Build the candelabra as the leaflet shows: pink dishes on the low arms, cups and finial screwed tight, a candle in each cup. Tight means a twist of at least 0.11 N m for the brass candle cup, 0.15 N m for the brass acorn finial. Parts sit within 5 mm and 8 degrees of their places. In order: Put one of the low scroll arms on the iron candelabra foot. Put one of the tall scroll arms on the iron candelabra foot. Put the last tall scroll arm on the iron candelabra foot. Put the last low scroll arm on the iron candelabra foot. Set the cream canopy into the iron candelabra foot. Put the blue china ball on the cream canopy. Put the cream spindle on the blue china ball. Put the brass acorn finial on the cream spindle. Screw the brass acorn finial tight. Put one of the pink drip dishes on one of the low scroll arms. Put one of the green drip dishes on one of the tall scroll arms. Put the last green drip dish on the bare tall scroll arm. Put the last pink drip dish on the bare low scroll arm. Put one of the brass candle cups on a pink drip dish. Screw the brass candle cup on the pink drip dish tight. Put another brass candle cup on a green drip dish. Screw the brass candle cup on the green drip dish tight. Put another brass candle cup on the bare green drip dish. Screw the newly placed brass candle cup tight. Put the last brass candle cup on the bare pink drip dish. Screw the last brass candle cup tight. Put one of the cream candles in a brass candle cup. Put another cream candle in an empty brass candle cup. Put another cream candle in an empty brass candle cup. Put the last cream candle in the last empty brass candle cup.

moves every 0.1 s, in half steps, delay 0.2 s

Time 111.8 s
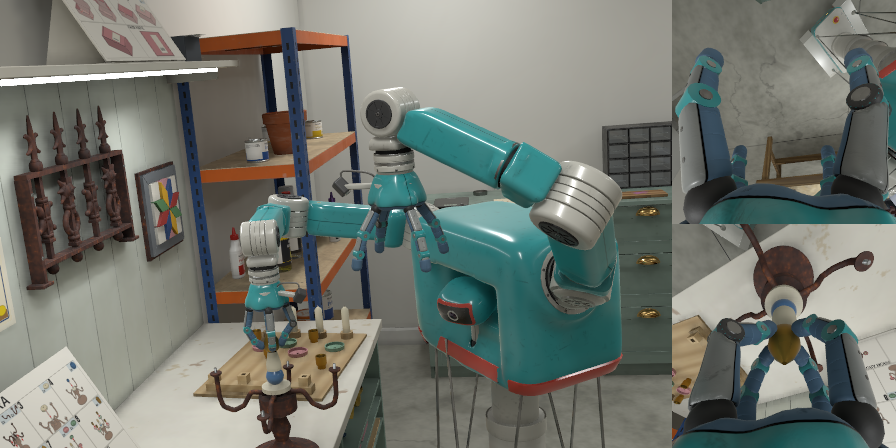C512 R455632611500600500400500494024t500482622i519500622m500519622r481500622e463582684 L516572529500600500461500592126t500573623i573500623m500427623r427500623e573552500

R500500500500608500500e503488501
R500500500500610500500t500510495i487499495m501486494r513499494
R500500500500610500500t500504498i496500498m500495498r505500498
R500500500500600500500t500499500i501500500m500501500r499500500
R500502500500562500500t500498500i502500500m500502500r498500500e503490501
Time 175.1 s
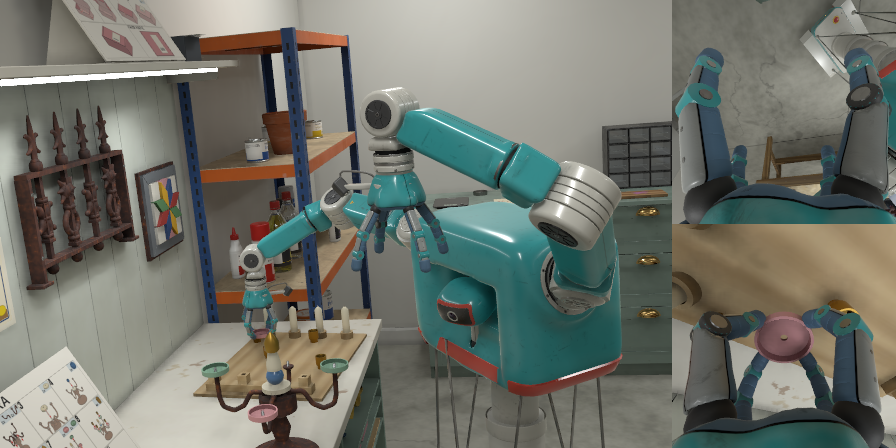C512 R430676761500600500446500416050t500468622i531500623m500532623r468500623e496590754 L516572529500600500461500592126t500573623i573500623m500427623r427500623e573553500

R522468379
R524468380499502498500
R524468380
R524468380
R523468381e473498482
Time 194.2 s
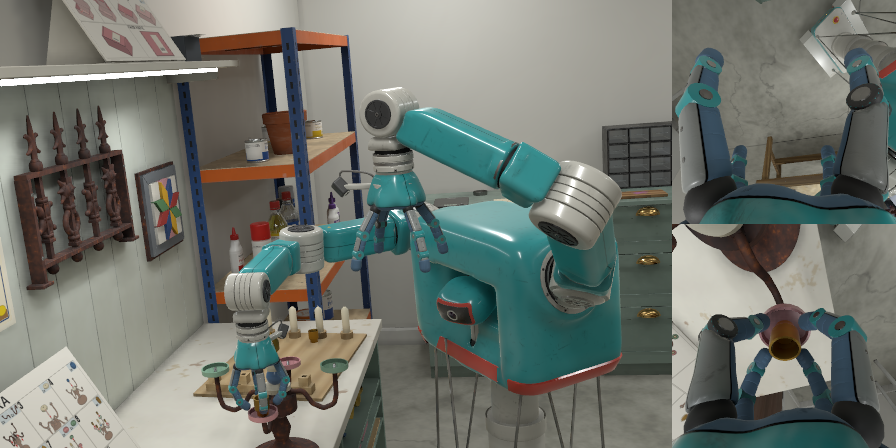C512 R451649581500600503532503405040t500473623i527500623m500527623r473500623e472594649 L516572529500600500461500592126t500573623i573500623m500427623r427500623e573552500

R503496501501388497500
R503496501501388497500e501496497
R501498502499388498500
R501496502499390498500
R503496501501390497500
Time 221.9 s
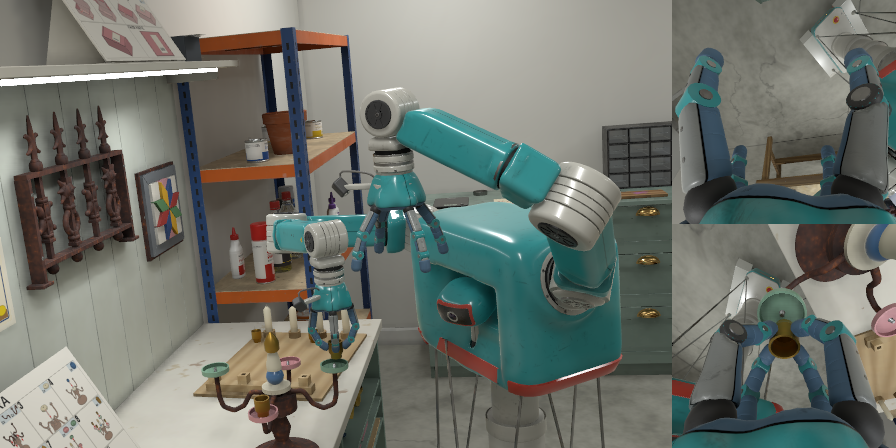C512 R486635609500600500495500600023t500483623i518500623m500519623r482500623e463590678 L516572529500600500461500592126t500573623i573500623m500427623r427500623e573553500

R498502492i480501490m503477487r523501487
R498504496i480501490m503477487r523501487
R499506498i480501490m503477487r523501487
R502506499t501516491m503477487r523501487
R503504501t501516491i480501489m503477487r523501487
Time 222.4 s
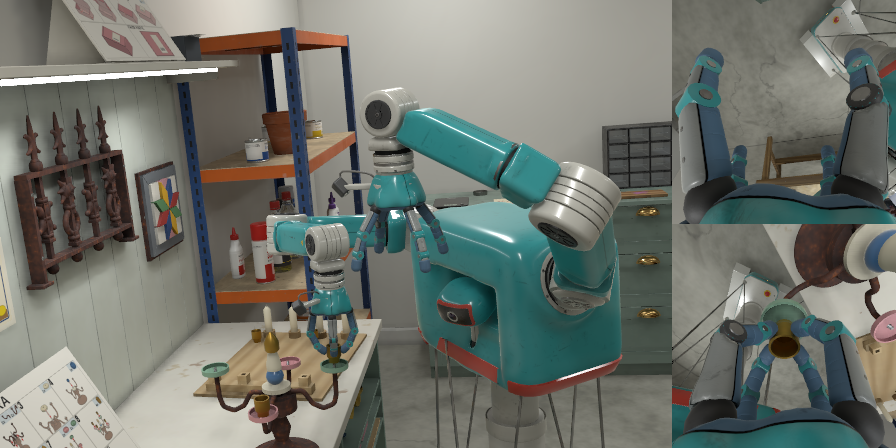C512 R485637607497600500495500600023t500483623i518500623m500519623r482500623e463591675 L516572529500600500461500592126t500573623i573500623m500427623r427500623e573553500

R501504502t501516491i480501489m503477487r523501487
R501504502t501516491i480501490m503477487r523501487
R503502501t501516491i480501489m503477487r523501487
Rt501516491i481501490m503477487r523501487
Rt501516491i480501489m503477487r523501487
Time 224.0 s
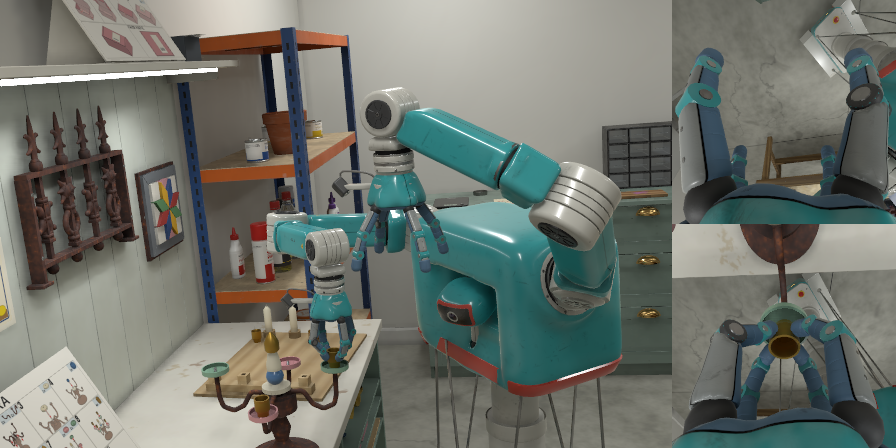C512 R485639607497600500593503536023t500483623i518500622m500519623r482500623e463589676 L516572529500600500461500592126t500573623i573500623m500427623r427500623e573553500

R502500499496608500500t501515492i481501491m504478488r521501489
R503500501496610500500t501515492i481501491m504478488r521501489
R503500501497610499500t501515492i481501491m504478488r521501489
R502500499497608499500t501515492i481501490m504478488r521501489
R502500499497608499500t501515492i481501490m504478488r521501489
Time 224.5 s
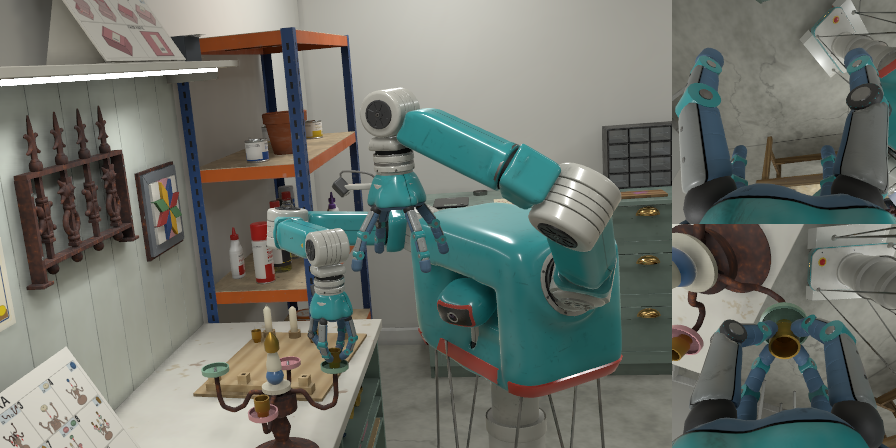C512 R485639607497600500586503448023t500483623i518500623m500519623r482500623e463587676 L516572529500600500461500592126t500573623i573500623m500427623r427500623e573553500

R503500501496608500500t501515492i481501490m504478488r520501489
R503500501496610500500t501515492i481501490m504478488r520501489
R500500500497610499500t501515492i481501490m504478488r520501489e502488499
R500500500497608499500t501515492i481501490m504478488r520501489
R500500500497608499500t501515492i481501490m504478488r520501489
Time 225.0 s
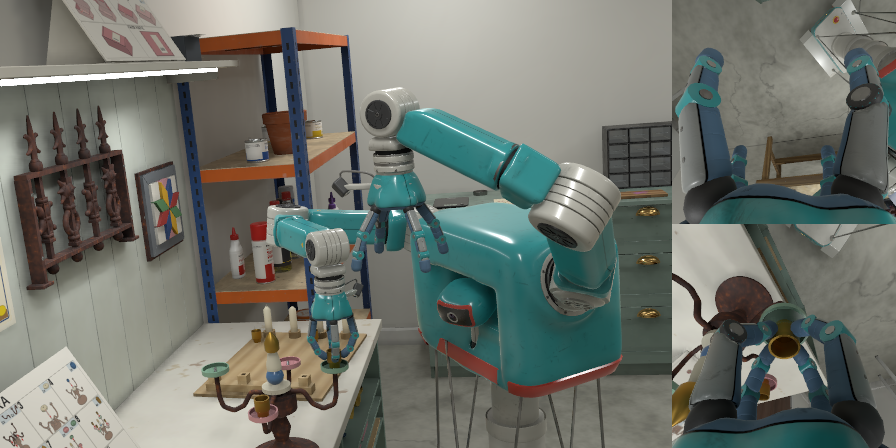C512 R485639607497600500502500400023t500483623i518500623m500519623r482500623e463586676 L516572529500600500461500592126t500573623i573500623m500427623r427500623e573553500

R501500502496608500500t501515492i481501490m504478488r520501489
R501500502496610502500t501515492i481501490m504478488r520501489
R500500500498610501500t501515492i481501490m504478488r520501489
R500500500497608499500t501515492i481501490m504478488r520501489e503484501
R501500502496608500500t501515492i481501490m504478488r520501489
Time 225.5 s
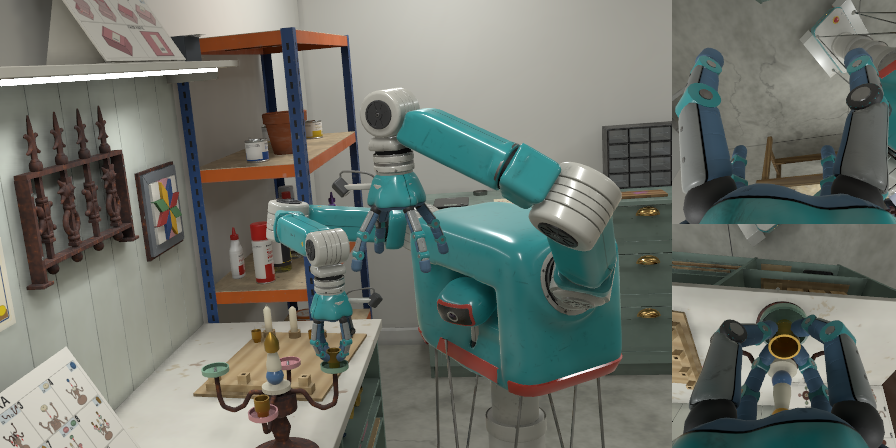C512 R485639607497600500411497454023t500483623i518500623m500519623r482500623e464583676 L516572529500600500461500592126t500573623i573500623m500427623r427500623e573553500

R501500502496610500500t501515492i481501491m504478488r520501490
R501500502497608499500t501511495i486501494m502484492r514501493
R501500502497608499500t500503498i496500498m501495498r504500498
R500500500498598501500t500499500i501500500m500501500r499500500
R501500502498558501500t500498500i502500500m500502500r498500500
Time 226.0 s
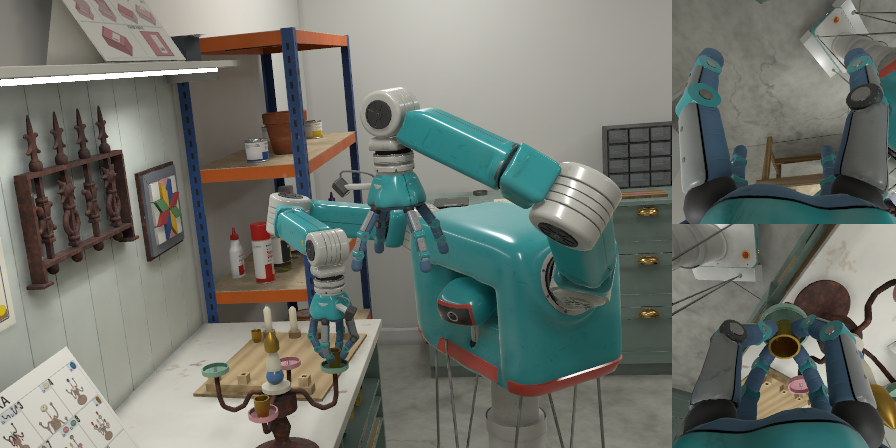C512 R485639607497600500409498542023t500482623i518500623m500519623r482500623e464580676 L516572529500600500461500592126t500573623i573500623m500427623r427500623e573553500

R503500501500508500500t500497500i503500500m500503500r497500500
R503500501502452499500t500496500i504500500m500504500r496500500
R502498499502410499500t500493500i508500500m500506500r494500500
R500498500503394501500i506500500e498508501
R501498502503390501500i504500500r496500500
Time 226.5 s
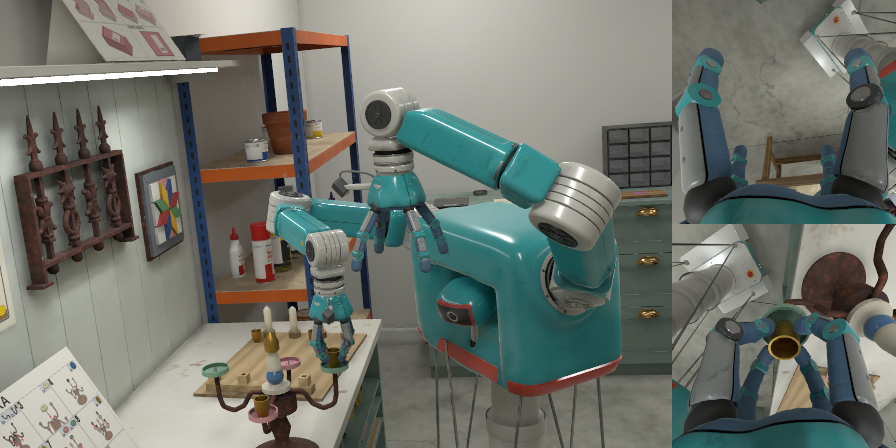C512 R485639607498600501420498560031t500478623i522500623m500523623r477500623e464580676 L516572529500600500461500592126t500573623i573500623m500427623r427500623e573553500

R503496501503388501500
R503496501503388501500
R503498501504390500500
R500498500504390500500e499506498
R500498500503388501500
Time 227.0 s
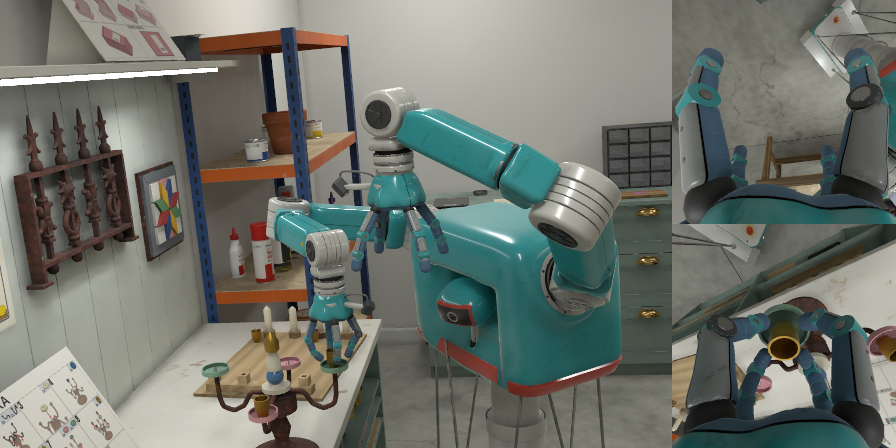C512 R485639607497600500408497462040t500473623i527500623m500527623r473500623e464583676 L516572529500600500461500592126t500573623i573500623m500427623r427500623e573553500

R501498502503388501500
R503498501504390500500
R502496499504390500500
R502498499504388500500
R501498502504388500500e499502503
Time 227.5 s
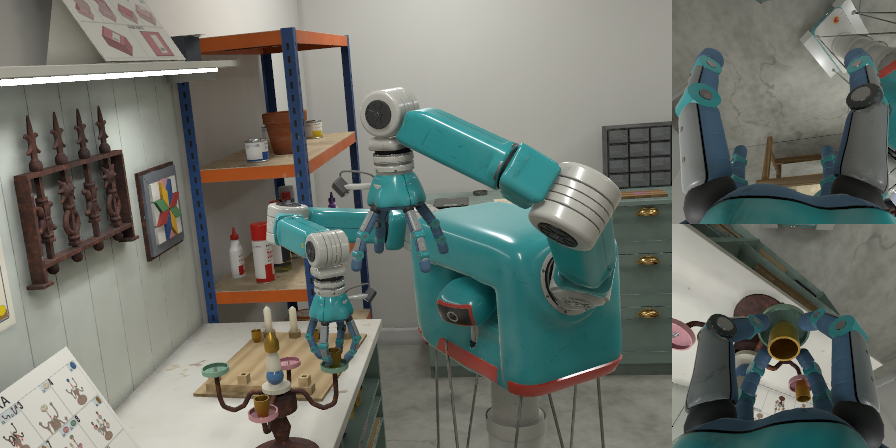C512 R485639607497600500486500401041t500473623i527500623m500527623r473500623e463586676 L516572529500600500461500592126t500573623i573500623m500427623r427500623e573553500

R501496502503390501500
R503496501503390501500
R503498501504388500500
R503498501504388500500
R502498499504388498500
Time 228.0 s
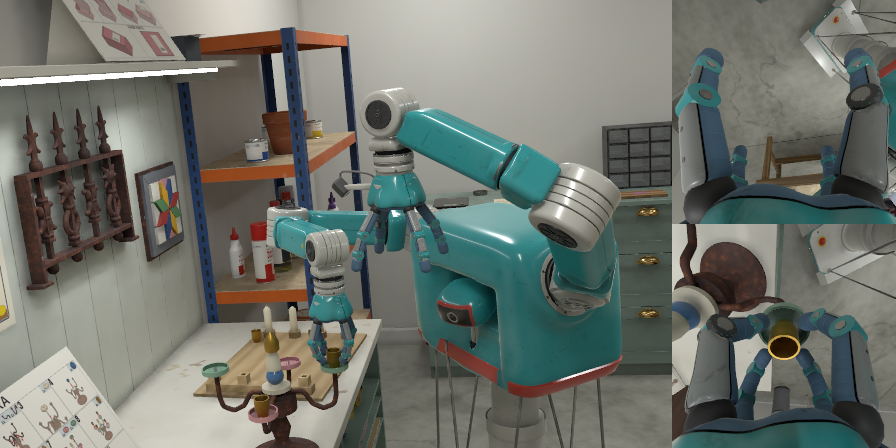C512 R485639607497600500571502430041t500473623i527500623m500527623r473500623e463587676 L516572529500600500461500592126t500573623i573500623m500427623r427500623e573553500

R501498502503388501500
R501498502503390501500e499502503
R503496501503390501500
R502496499504390500500
R501498502504388500500
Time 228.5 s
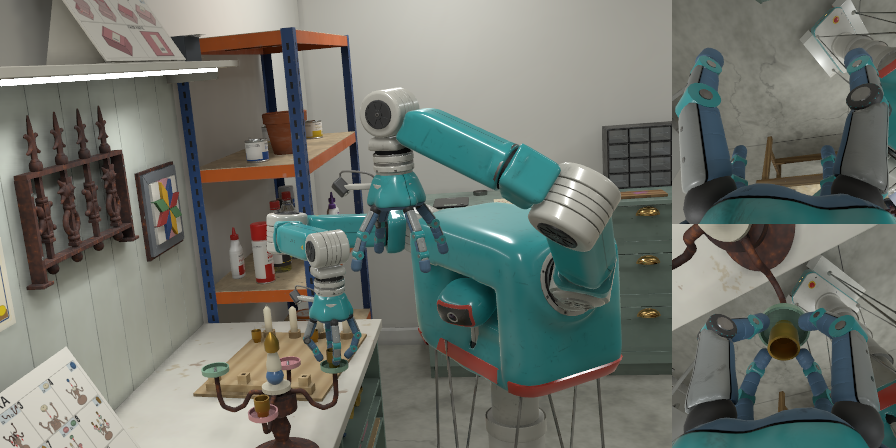C512 R485639607497600500593503536041t500473623i527500623m500527623r473500623e463590676 L516572529500600500461500592126t500573623i573500623m500427623r427500623e573553500

R501498502503388501500
R501498502503390501500t500505500i496500500m500495500r505500500
R503498501504390500500t500511500i489500500m500489500r512500500e500500500
R502498499504400500500t500504499i494500498m500494498r506500498
R500496500502438499500t500502500i498500500m500497500r503500500
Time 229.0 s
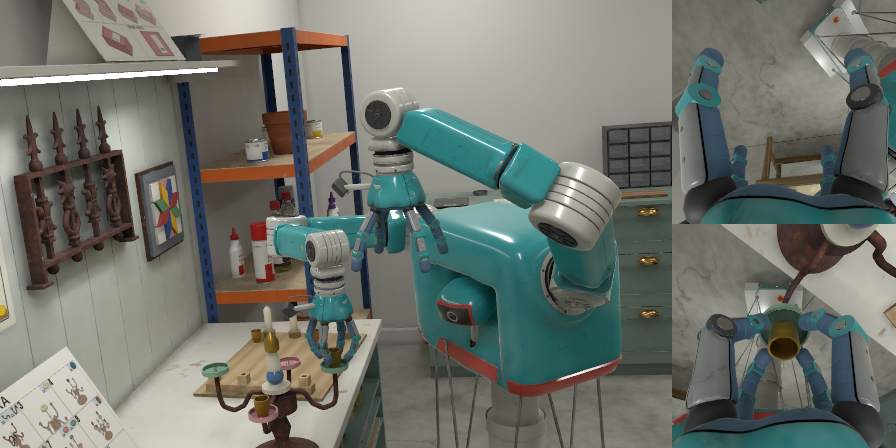C512 R485639607497600500516500599037t500475623i526500623m500525623r474500623e463591675 L516572529500600500461500592126t500573623i573500623m500427623r427500623e573553500

Rt500500501i496500500r502500500
Rt500505499i494500499m500494498r507500498
R503498501t500509496i488500495m500487495r513500494
R503498501500510500500t500507496i490500495m500489495r511500495
R503498501498550501500t500508496i489500494m500488495r512500494
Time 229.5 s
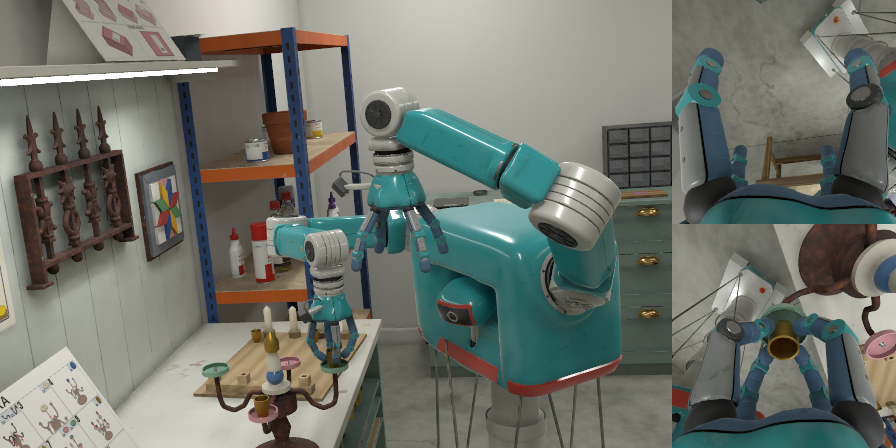C512 R485639607497600500479499598027t500480624i520500623m500520623r480500623e463592675 L516572529500600500461500592126t500573623i573500623m500427623r427500623e573553500

R503496501496592502500t500509496i487500494m500487494r514500494
R503496501496608500500
R502496499496610500500i486500494m500487494
R503496501497612499500i486500493m500486494r515500493e502488499
R503496501497612499500t500510496m500486493
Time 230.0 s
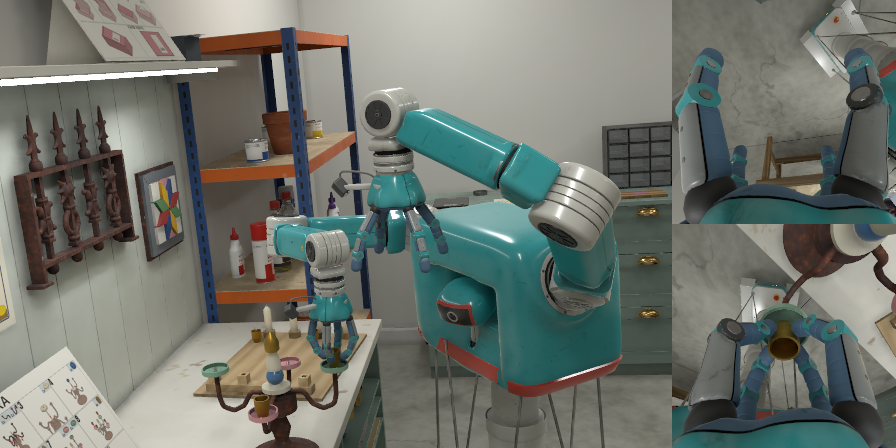C512 R485639607497600500534501594024t500481622i519500622m500518622r482500622e463591676 L516572529500600500461500592126t500573623i573500623m500427623r427500623e573553500

R503496501496612500500i485500493m500485493
R503496501496612502500t500510495r516500492
R503496501498610501500t500511495
R502496499497610499500i484500492m500484492r517500491
R502496499496612500500
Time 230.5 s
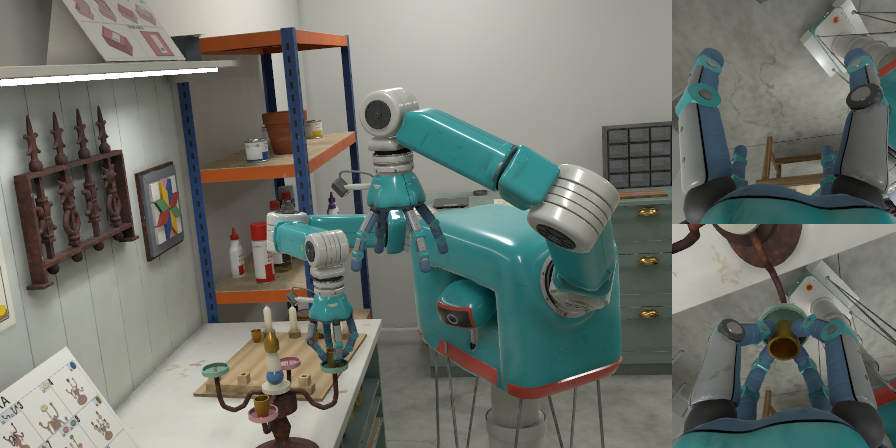C512 R485639607497600500598503517023t500481623i519500622m500518622r482500622e463589676 L516572529500600500461500592126t500573623i573500623m500427623r427500623e573553500

R503496501496612500500t500511494i483500491
R503496501496612500500t500512494m500483491r518500491
R503496501497612499500e502484499
R503496501497612499500i482500491m500482491r519500490
R503496501496610502500
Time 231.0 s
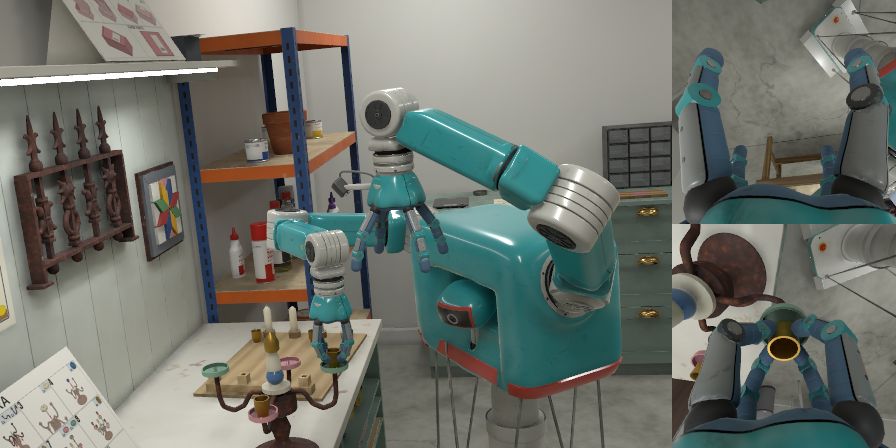C512 R485639607497600500565502424023t500482622i518500622m500518622r482500622e463588676 L516572529500600500461500592126t500573623i573500623m500427623r427500623e573554500

R503498501496610500500t500513494
R503496501496612500500
R503496501497612499500
R503496501497612499500
R503496501496612500500e503484501
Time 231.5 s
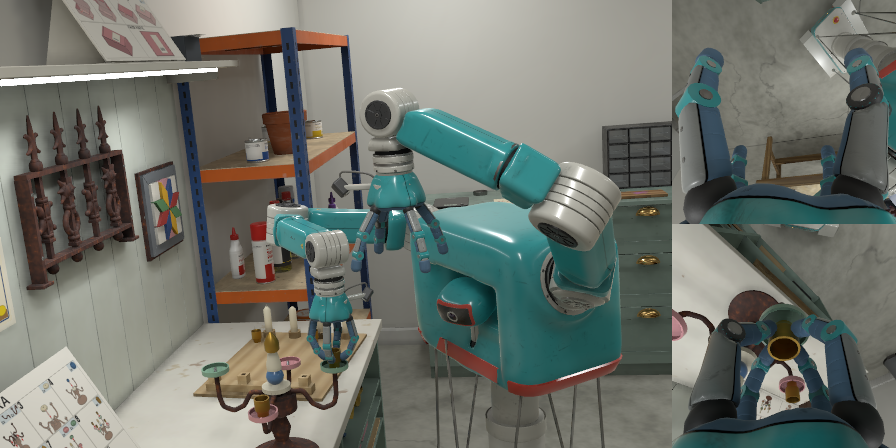C512 R485639607497600500467499406023t500482622i518500622m500518622r482500622e463585676 L516572529500600500461500592126t500573623i573500623m500427623r427500623e573553500

R503496501496610500500
R503496501496610500500
R503496501497612499500t500512494m501481490
R503496501497612499500
R504496498496612500500t500509496i487500494m500486494r514500494
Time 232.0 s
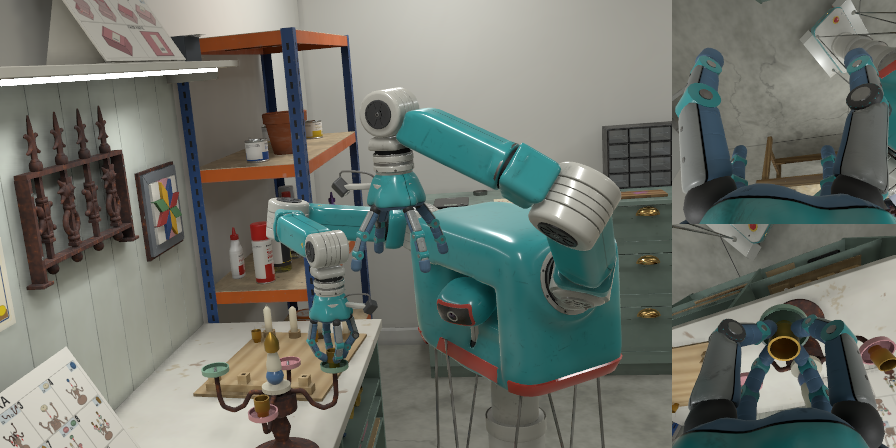C512 R485640607497600500402497481023t500482622i518500622m500518622r482500622e464582676 L516572529500600500461500592126t500573623i573500623m500427623r427500623e573553500

R504496500496612502500t500503499i496500499m500496499r504500499e504484498
R503496501498600501500t500499500i501500500m500501500r499500500
R503496501498558501500t500498500i502500500m500502500r498500500
R503498501498510501500t500497499i503500499m500503499r497500499
R503498501500454500500t500495500i504500500m500504500r495500500
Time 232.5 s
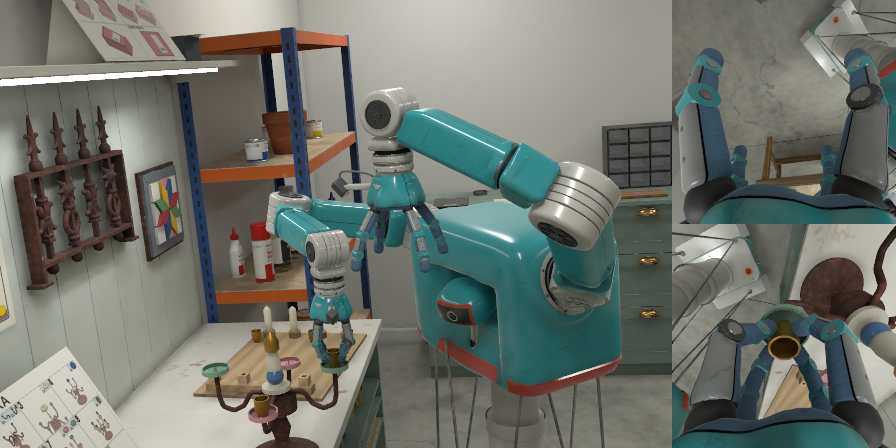C512 R485639607497600501432497573025t500481623i520500623m500520623r481500623e465579676 L516572529500600500461500592126t500573623i573500623m500427623r427500623e573553500

R502498499502410499500t500494500i506500500m500506500r494500500
R500498500504392500500
R501498502504390500500e499506498
R501498502504390500500r498500500
R501496502503388501500
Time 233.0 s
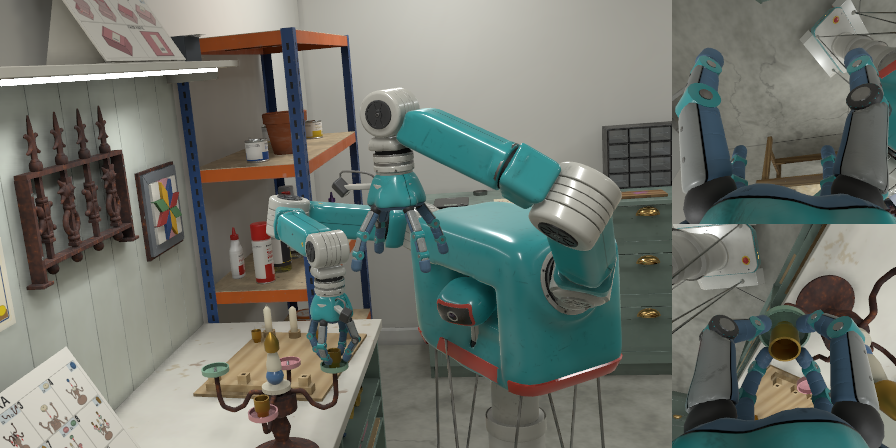C512 R485639607497600500406497534037t500474623i525500623m500525623r475500623e464581676 L516572529500600500461500592126t500573623i573500623m500427623r427500623e573553500

R503496501503388501500
R503498501503390501500t500499500
R502498499504390500500
R500498500504388500500
R501496502504388500500e500502500
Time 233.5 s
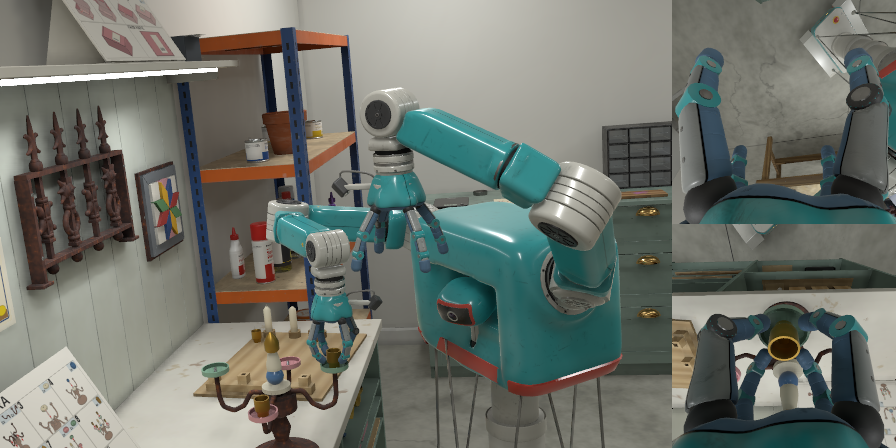C512 R485640607497600500430498429040t500473623i527500623m500527623r473500623e463585676 L516572529500600500461500592126t500573623i573500623m500427623r427500623e573553500

R503498501504388500500
R503498501503390501500
R503498501502390499500
R501496502504388500500
R500496500504388500500
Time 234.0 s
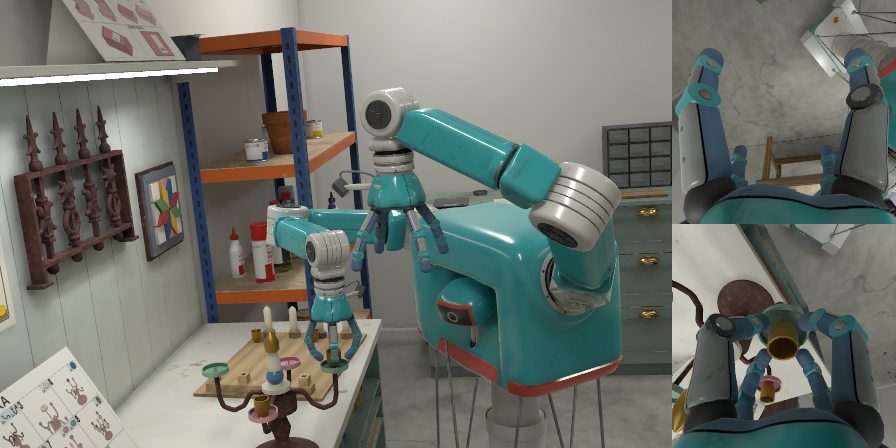C512 R485640607497600500526501403041t500473623i527500623m500527623r473500623e463587676 L516572529500600500461500592126t500573623i573500623m500427623r427500623e573553500

R502498499503390501500e500502500
R503498501503390501500
R501498502503388501500
R502498499504388500500
R503498501504390500500
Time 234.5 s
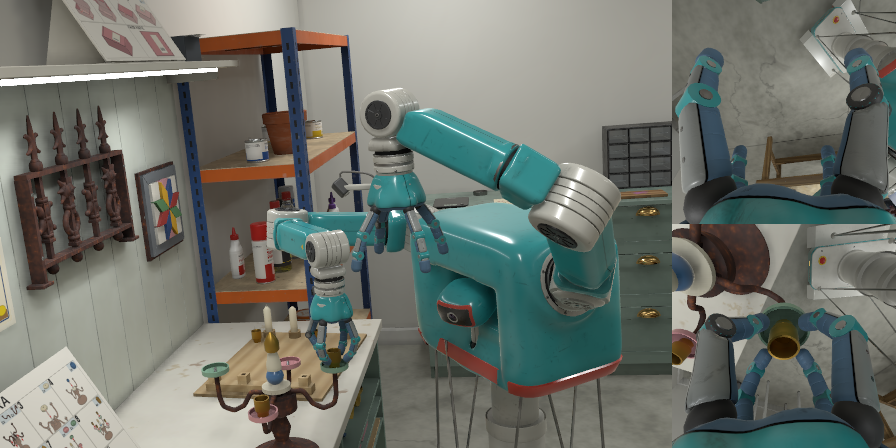C512 R485639607497600500593503464041t500473623i527500623m500527623r473500623e463588676 L516572529500600500461500592126t500573623i573500623m500427623r427500623e573553500

R501496502503390501500
R501496502503388501500e499502503
R501498502504388500500
R502498499504388500500
R502498499503390501500t500504500i496500500m500496500r504500500
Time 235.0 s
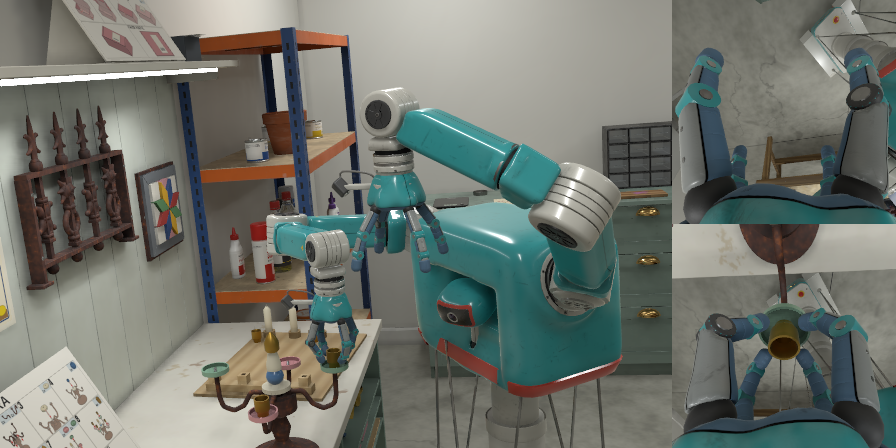C512 R485639607497600500571502570041t500473623i527500623m500527623r473500623e463590676 L516572529500600500461500592126t500573623i573500623m500427623r427500623e573553500

R501496502503390501500t500511500i489500500m500489500r511500500
R503498501504400500500
R503498501502438499500t500502499i496500499m500496499r504500499
Rt500505497i490500495m500490495r510500495
Rt500511494i483500491m500482491r517500491
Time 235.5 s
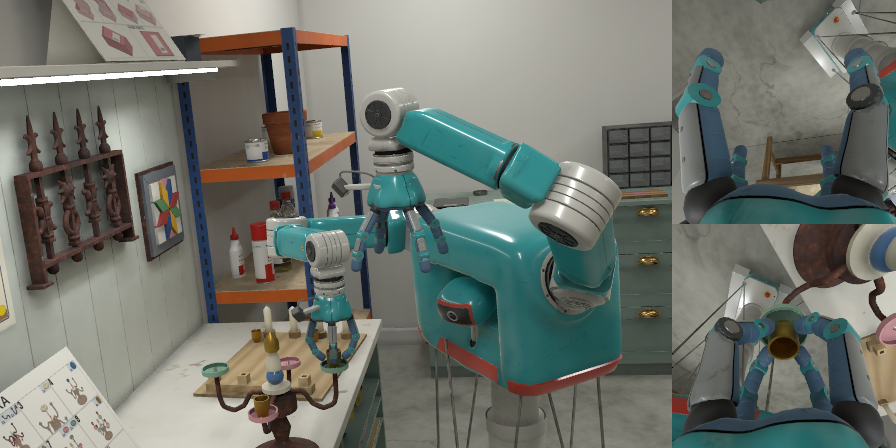C512 R485639607497600501483499599025t500481623i520500623m500520623r480500623e463592675 L516572529500600500461500592126t500573623i573500623m500427623r427500623e573553500

Rt500514494i481500490m500480490r519500490
Rm500482491
hold
R503494501t500511494
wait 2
R504494500500508500500
R504494500498546501500e501492497
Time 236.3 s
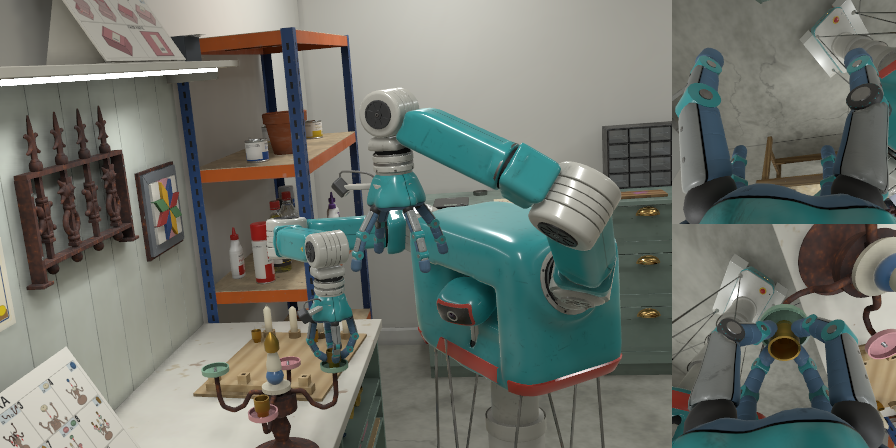C512 R485640607497600500480499598023t500482622i519500622m500518622r482500622e463593676 L516572529500600500461500592126t500573623i573500623m500427623r427500623e573553500

R504496500498586501500
R503496501497606499500
R504496500496610500500
R503494501496612500500e502488499
R503494501496612500500
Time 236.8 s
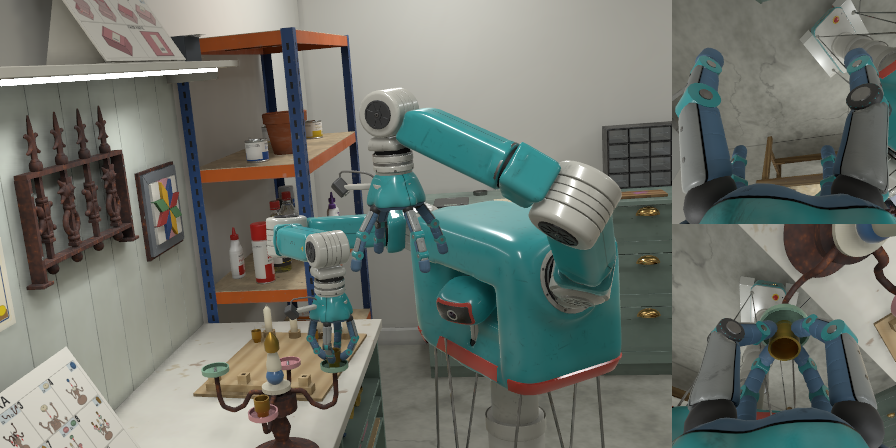C512 R485640607497600501533500594023t500482622i519500622m500518622r482500622e463592675 L516572529500600500461500592126t500573623i573500623m500427623r427500623e573552500

R504494500497612499500
R504496500497610499500
R504496500496610502500
R504494500496612502500e502486499
R503494501496612500500
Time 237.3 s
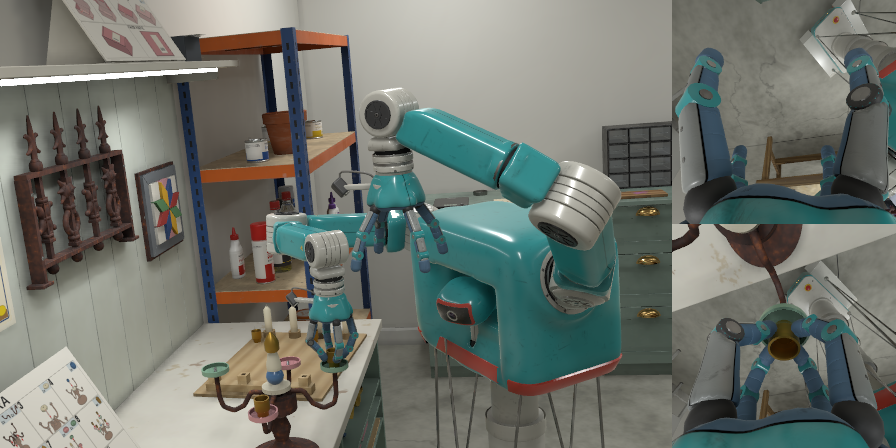C512 R485640607498600500598502519023t500482622i519500622m500518622r482500622e463590676 L516572529500600500461500592126t500573623i573500623m500427623r427500623e573552500

R503494501497610499500
R504496500497610499500
R504496500496612500500
R504494500496612500500e501488502
R504494500496610500500
